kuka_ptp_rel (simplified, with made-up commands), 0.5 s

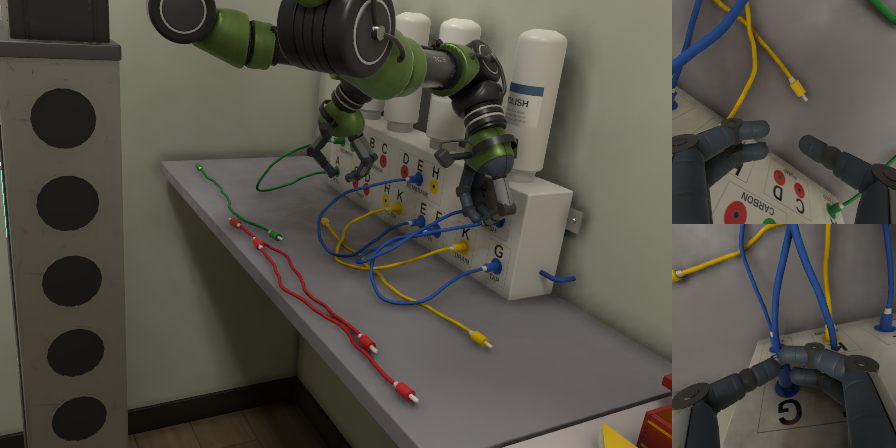R joints -25 7 79 -37 -102 -58, 482 -112 114, 12 -1 -99, 12 99 1, 3, tips 0 -12 129, 12 5 131, -12 12 131. L joints -10 -4 89 -29 -107 -47, 408 219 94, 11 0 -99, -58 82 -7, 26, tips 0 22 129, 12 -21 130, -12 -21 131. Torso joints 821. Base. Camera -192 -847 436, 46 82 -34, 88 -46 9

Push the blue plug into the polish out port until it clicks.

R: PTP_REL {A1 -0.42, A2 -0.94, A3 1.13, A4 -0.11, A5 -0.40, A6 0.56}
R: GRIP(0.0)
L: PTP_REL {A1 -0.03, A2 -0.23, A3 0.34, A4 0.00, A5 -0.04, A6 0.02}
L: GRIP(26.8)
SET_base({forward 0.9, left -0.1, turn_left 0.02})
